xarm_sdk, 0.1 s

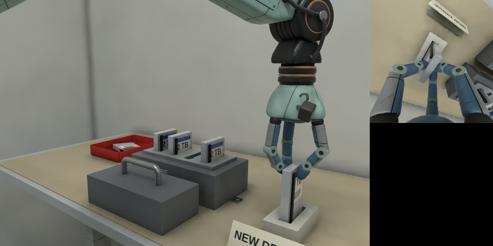R 554 -269 111, -1 0 -100, -3 100 0, 8, tips 0 -17 146, 6 7 143, -5 7 143. Camera 41 -465 290, 74 64 -18, 65 -76 0
arm.set_servo_cartesian([553.8, -269.1, 110.7, -179.8, -0.3, -178.5])
arm.set_gripper_position(47)
arm.move_thumb(0.0, -17.3, 146.0)
arm.move_index(6.1, 7.3, 142.5)
arm.move_middle(-5.0, 7.3, 142.6)

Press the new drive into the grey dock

arm.set_servo_cartesian([553.8, -269.1, 135.8, -179.8, -0.3, -178.5])
arm.set_gripper_position(93)
arm.move_thumb(0.0, 12.0, 127.0)
arm.move_index(-10.0, -13.5, 125.5)
arm.move_middle(10.9, -14.4, 125.5)
